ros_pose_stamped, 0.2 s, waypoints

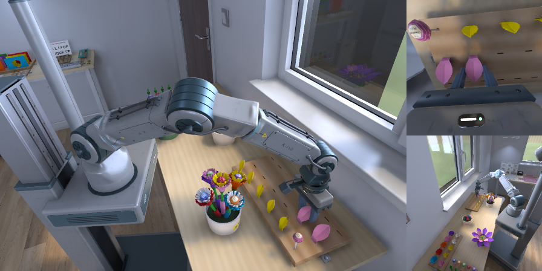R 677 -124 37, 4 2 -100, -32 95 0, 40. Base. Camera 410 -601 704, -4 81 -59, 100 -1 -9
pose: {position: {x: 0.6771, y: -0.1240, z: 0.0374}, orientation: {x: -0.164, y: 0.986, z: 0.005, w: 0.019}}
gripper: {position: 0.0395}
base: {forward: 0.0000, left: 0.0000, turn_left: 0.000}

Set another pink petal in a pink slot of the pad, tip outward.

pose: {position: {x: 0.6772, y: -0.1237, z: 0.0371}, orientation: {x: -0.164, y: 0.986, z: 0.005, w: 0.019}}
gripper: {position: 0.0387}
